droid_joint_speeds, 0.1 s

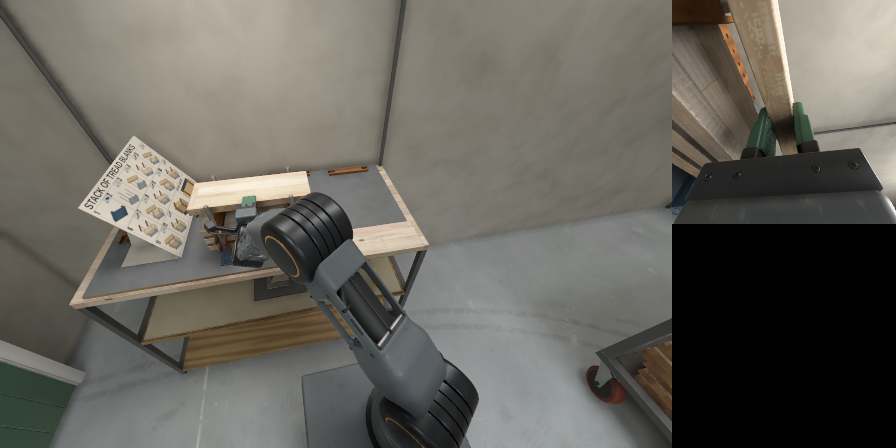R joints -37 42 99 43 -60 -115, 629 287 228, 100 0 1, -1 -1 100, 24. Torso joints 497. Base. Head -12 46. Camera 20 150 727, 68 -14 -72, -20 -98 0

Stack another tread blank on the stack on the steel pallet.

[0.00, 0.30, -0.07, -0.07, -0.15, 0.12, 1.00, 0.001, 0.000, 0.000, 0.00, 0.00, 0.00]
